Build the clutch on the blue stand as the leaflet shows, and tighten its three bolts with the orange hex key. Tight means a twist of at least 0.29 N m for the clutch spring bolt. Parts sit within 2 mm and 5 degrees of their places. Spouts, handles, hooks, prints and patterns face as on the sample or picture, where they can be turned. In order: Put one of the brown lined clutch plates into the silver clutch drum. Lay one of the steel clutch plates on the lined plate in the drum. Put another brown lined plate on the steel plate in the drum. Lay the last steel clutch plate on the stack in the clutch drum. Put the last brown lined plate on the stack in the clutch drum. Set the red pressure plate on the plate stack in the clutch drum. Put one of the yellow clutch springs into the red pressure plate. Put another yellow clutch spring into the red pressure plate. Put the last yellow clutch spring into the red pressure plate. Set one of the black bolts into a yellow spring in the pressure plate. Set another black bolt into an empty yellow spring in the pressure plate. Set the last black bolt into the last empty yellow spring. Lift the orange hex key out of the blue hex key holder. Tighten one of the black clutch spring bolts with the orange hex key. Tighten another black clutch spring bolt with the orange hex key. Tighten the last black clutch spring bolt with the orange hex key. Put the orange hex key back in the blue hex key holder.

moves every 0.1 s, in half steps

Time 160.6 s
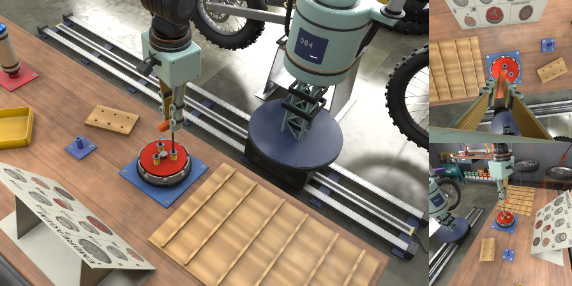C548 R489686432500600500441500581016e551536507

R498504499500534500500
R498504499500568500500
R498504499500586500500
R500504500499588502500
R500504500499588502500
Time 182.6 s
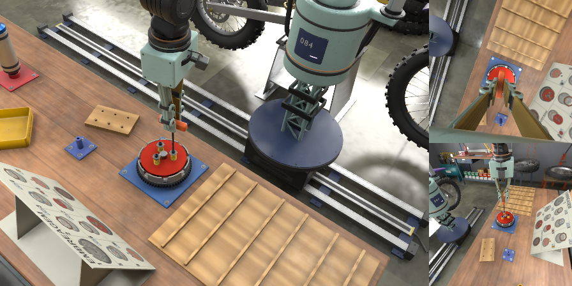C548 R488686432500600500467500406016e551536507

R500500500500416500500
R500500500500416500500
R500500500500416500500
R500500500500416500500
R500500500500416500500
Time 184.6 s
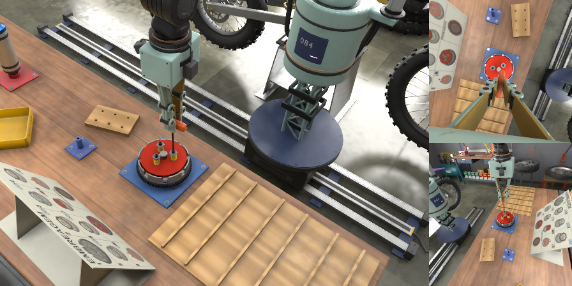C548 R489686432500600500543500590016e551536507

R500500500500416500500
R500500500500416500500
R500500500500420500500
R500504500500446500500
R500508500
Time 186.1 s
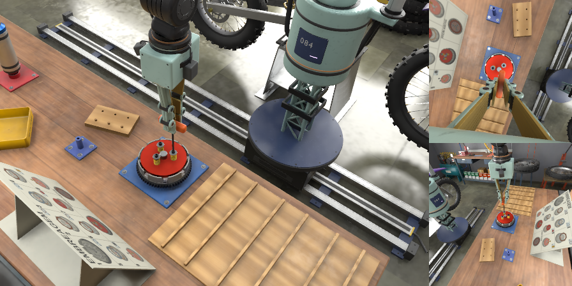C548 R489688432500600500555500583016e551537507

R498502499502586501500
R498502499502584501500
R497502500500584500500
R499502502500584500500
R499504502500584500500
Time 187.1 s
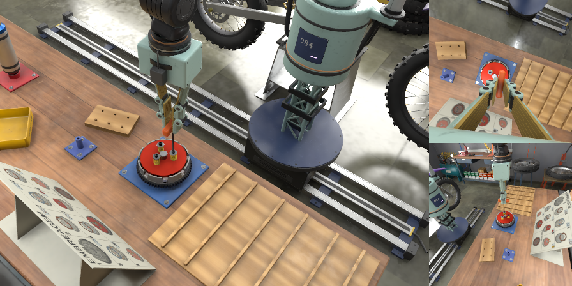C548 R488688431500600500586500449016e551537507

R499504502500584500500
R500504500502584501500
R500504500503584500500
R500504500502584501500
R499504502500584500500
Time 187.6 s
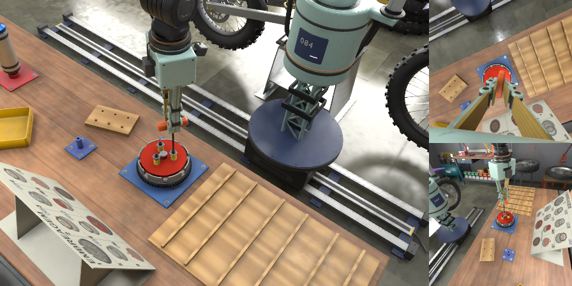C548 R488688431500600500527500404016e551537507

R499504502500584500500
R500504503500584500500
R500504500502584501500
R500504500502584501500
R500504500502584501500
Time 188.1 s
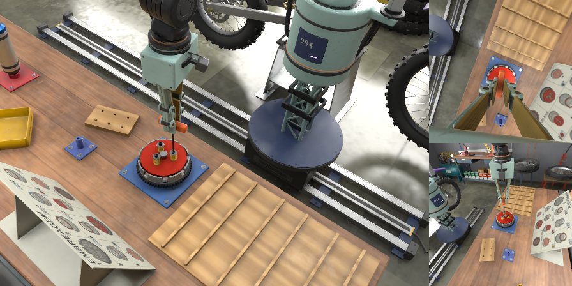C548 R488688432500600500453500412016e550537507

R502504501500584500500
R500504500500584500500
R500504500500584500500
R500504500500584500500
R500504500500586500500
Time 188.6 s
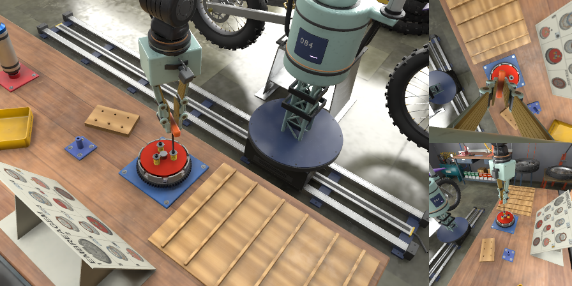C548 R488688432500600500405500468016e550537507

R500504500500584500500
R500504500502584501500
R500506500502584501500
R500506500502582501500
R500506500500554500500
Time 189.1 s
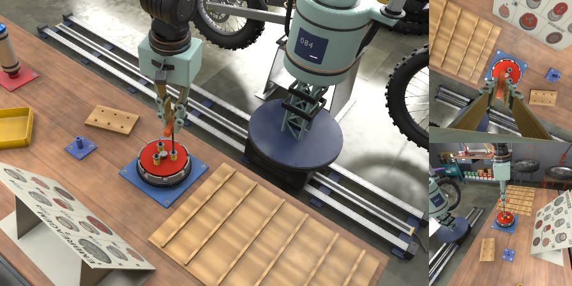C548 R489688432500600500408500540016e551537507

hold
hold
hold
R500498500
R500492500502494501500
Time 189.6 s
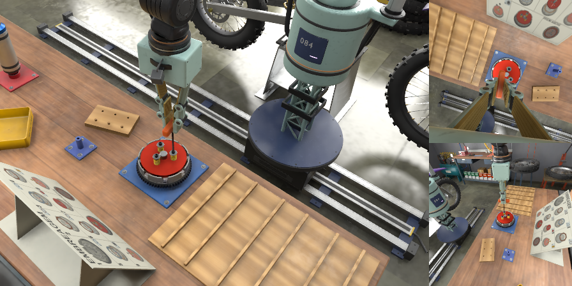C548 R489688432500600500410500543016e550537507

R500490500500466500500
R500494500500434500500
R500500500500418500500
R500500500500416500500
R498500499500416500500
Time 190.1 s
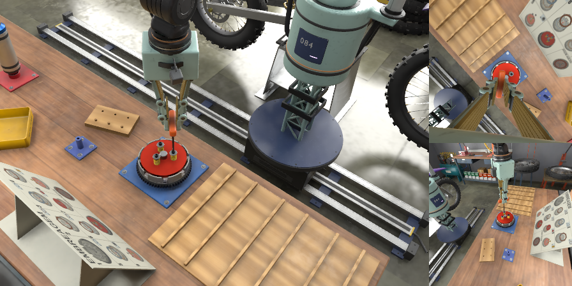C548 R489687432500600500401500484016e551536507

R498500499500416500500
R498500499500416500500
R500500500500416500500
R500500500500416500500
R500500500500416500500
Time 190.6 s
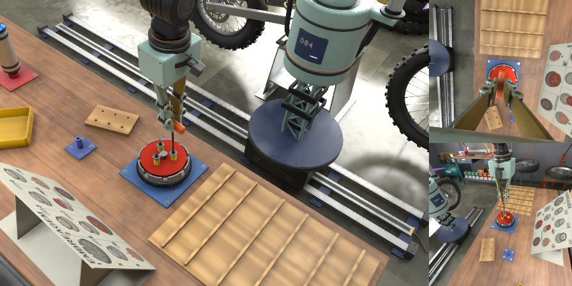C548 R488687432500600500439500420016e551537507

R500498500500416500500
R500500500500416500500
R498500499500416500500
R498500499500416500500
R500500500500416500500
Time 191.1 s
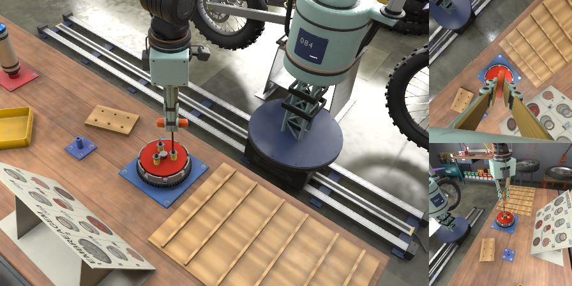C548 R488686431500600500511500401016e551536507

R501500498500416500500
R501500498500416500500
R500498500501416498500
R500500500501416498500
R500500500500416500500
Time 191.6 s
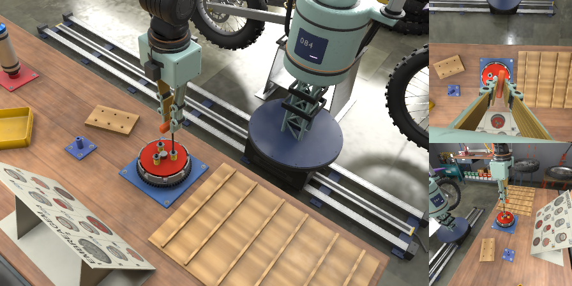C548 R488686431500600500576500435016e551537507

R501502498500416500500
R502500501500416500500
R500500500500416500500
R502500501500416500500
R500500500500416500500
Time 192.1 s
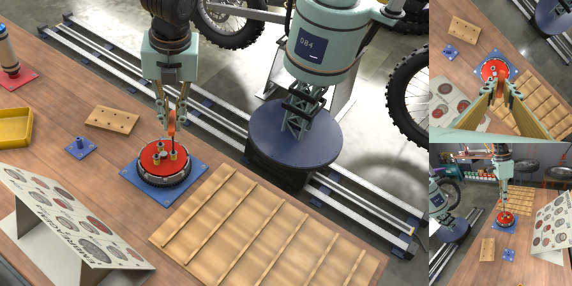C548 R489687431500600500600500505016e551537507

R500500500500416500500
R500498500500416500500
R500500500500416500500
R500500500500416500500
R502500501500416500500
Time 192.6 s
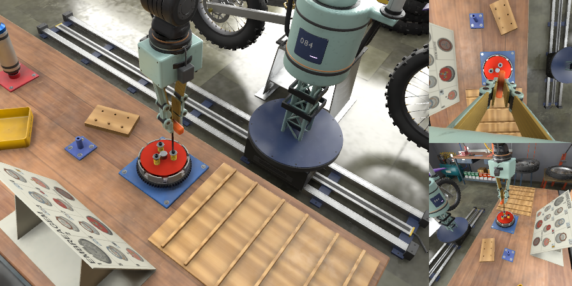C548 R489687431500600500569500573016e551536507

R502500501500416500500
R500500500500416500500
R500500500501416498500
R500500500501416498500
R500500500500418500500
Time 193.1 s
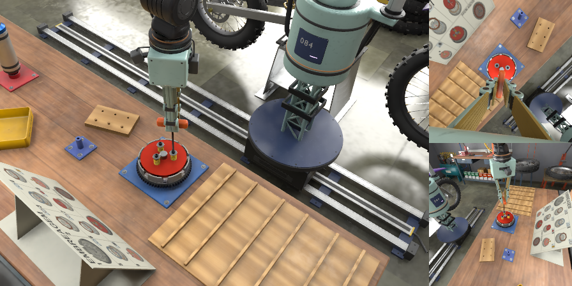C548 R489687431500600501500499600016e551537507

R500504500500446500500
R500508500500478500500
R500510500
hold
R502502501499500502500
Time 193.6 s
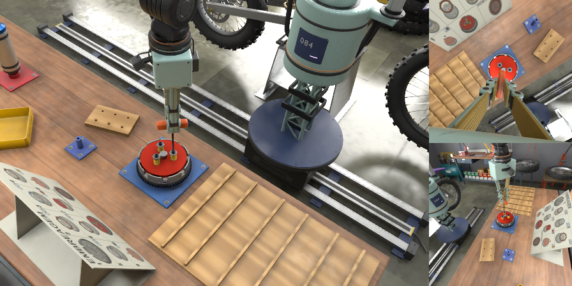C548 R489688432500600500483500599016e550537507

hold
R500502500
R500502500500504500500
R500502500500532500500
R500502500500562500500
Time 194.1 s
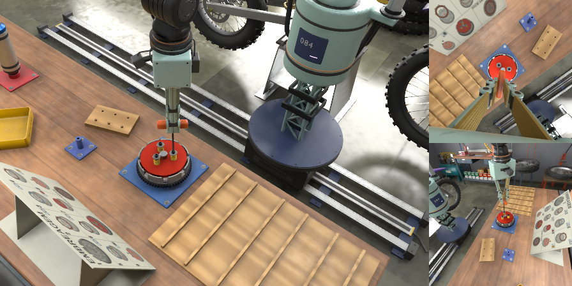C548 R489688432500600500497500600016e551537507

R498502499500580500500
R498502499500584500500
R500502500500586500500
R500502500500586500500
R500502500500584500500
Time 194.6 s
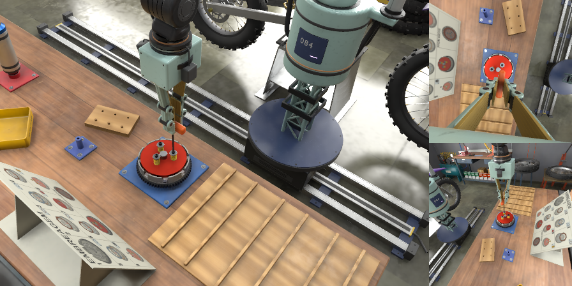C548 R489688431500600500566500575016e551537507

R498502499500584500500
R498502499500584500500
R498502499500584500500
R500504500500584500500
R499504502500584500500
